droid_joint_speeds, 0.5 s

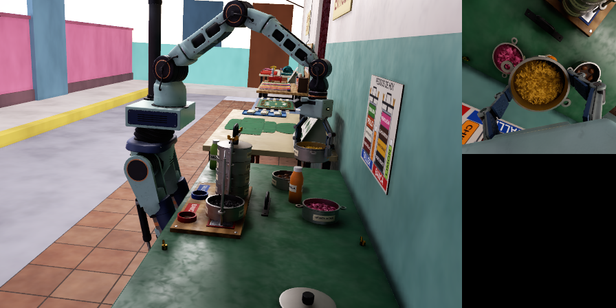R joints 21 49 3 75 -3 56 114, 598 -201 203, 0 0 -100, -74 67 0, 122. Torso joints 423. Base. Camera 496 -1684 548, -12 96 -25, 99 14 5

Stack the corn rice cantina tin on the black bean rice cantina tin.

[0.39, -0.36, 0.04, 0.41, 0.00, -0.05, -0.37, 0.18, -0.001, 0.000, 0.000, 0.000]
